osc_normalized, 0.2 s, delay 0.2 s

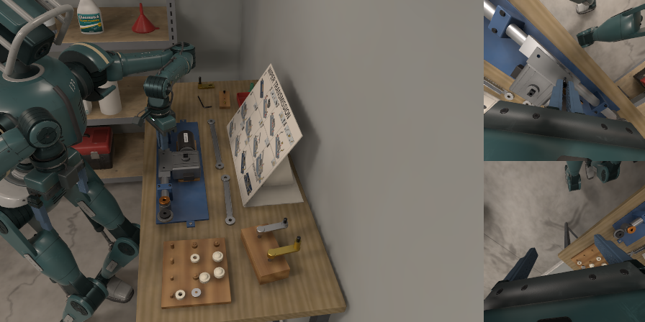R 339 -261 257, 0 -1 -100, 0 100 -1, 110. L 317 178 105, 0 0 -100, -86 50 0, 9. Base. Camera 897 -712 928, -25 72 -65, 93 36 4

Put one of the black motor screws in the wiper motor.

[0.000, 0.000, 0.000, 0.000, 0.000, 0.000, -1.00, -0.005, 0.002, -0.019, 0.000, 0.000, 0.000, 1.00, 0.000, 0.000, 0.000]
